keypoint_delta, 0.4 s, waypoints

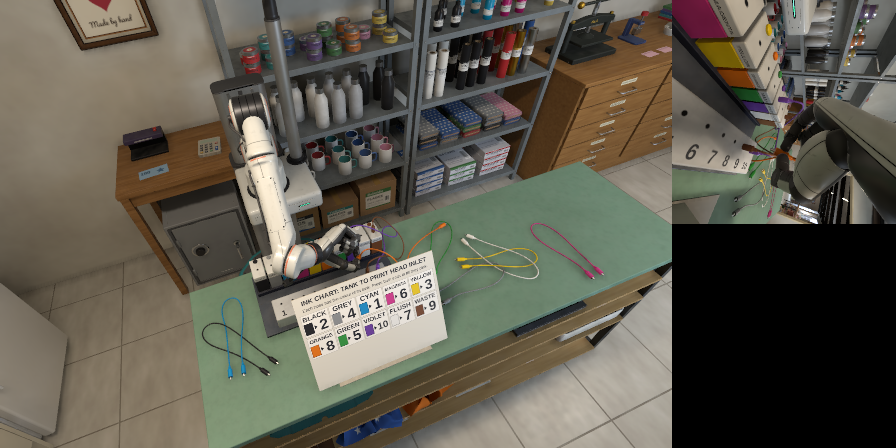R 13 951 740, 79 61 -1, 1 2 100, 0, tips 26 53 154, 27 80 157, 9 64 89, -15 61 79, -31 60 72. Base. Camera 1960, -5 73 69, 100 7 0

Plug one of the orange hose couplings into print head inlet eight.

R499523499504495501505495501t502522487i503480489m500500500r500500499l501500500 B500500500
